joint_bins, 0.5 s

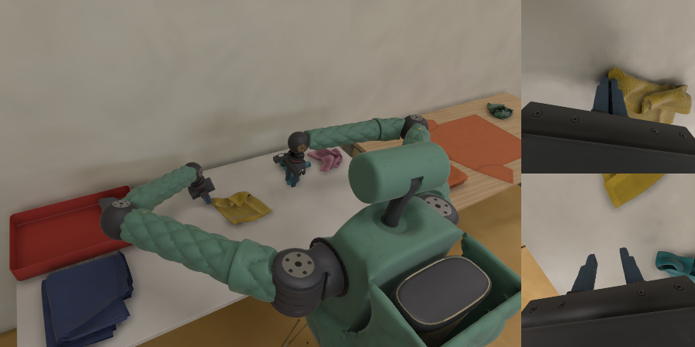R joints 92 47 -96 123 88 -84 -14, 631 -131 1001, 0 2 -100, 100 1 0, 37. L joints 84 42 -107 90 102 -57 35, 829 177 819, -4 -33 -94, -11 -94 33, 2. Torso joints 705. Base. Camera -257 599 1990, 64 -41 -65, -48 -88 9

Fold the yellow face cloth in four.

118 147 138 126 136 153 105 99 148 124 125 143 119 102 124 4 128 128 128 128
